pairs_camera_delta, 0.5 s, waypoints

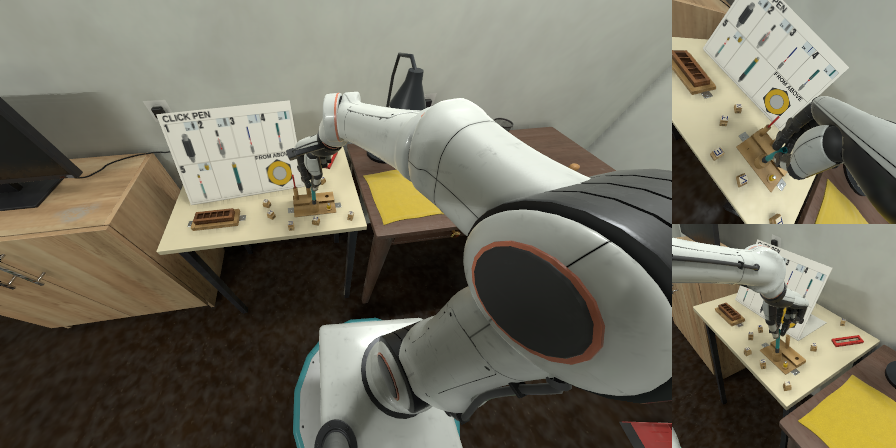R -73 -128 706, -1 63 77, -50 -67 54, 1, tips 21 54 176, 34 76 178, 9 78 178, -14 60 80, -31 60 73. Base. Camera 605, 0 -62 -78

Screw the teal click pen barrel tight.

position x=+0 y=+2 z=+0 rotation rx=+0.1 ry=+15.9 rz=+18.4 grip=-1 thumb thumb_x=+2 thumb_y=+11 thumb_z=-3 index index_x=-2 index_y=-5 index_z=-2 middle middle_x=+0 middle_y=-6 middle_z=-2 ring ring_x=+0 ring_y=+0 ring_z=+0 little little_x=+1 little_y=+0 little_z=+0 | base forward=+0 left=+0 turn_left=+0.0
